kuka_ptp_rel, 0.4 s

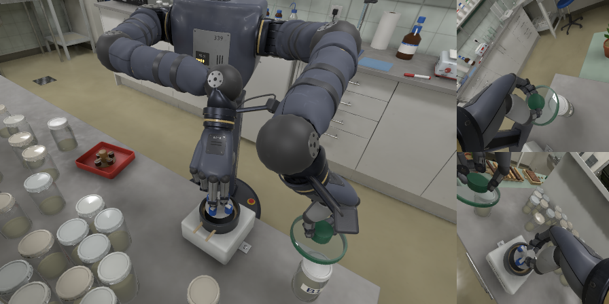R joints 91 -10 -88 65 -124 77 -110, 589 181 133, 0 0 -100, 99 15 0, 13, tips 15 32 124, 23 60 126, 5 60 125, -10 43 56, -22 42 51. L joints 107 23 -127 45 97 -109 136, 627 377 156, 0 0 -100, 56 -83 0, 30, tips 16 -24 124, 24 -69 125, 6 -68 125, -10 -43 55, -22 -42 51. Torso joints 721. Base. Camera 931 272 535, -76 -18 -63, -27 96 5

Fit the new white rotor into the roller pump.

R: PTP_REL {A1 -0.49, A2 0.03, A3 -0.36, A4 0.11, A5 -0.24, A6 -0.70, A7 -0.24}
R: GRIP(0.0)
L: GRIP(15.0)
L: SET_thumb({thumb_x -0.5, thumb_y -0.1, thumb_z 0.9})
L: SET_index({index_x -0.7, index_y 1.3, index_z 0.0})
L: SET_middle({middle_x -0.5, middle_y 1.0, middle_z -0.2})
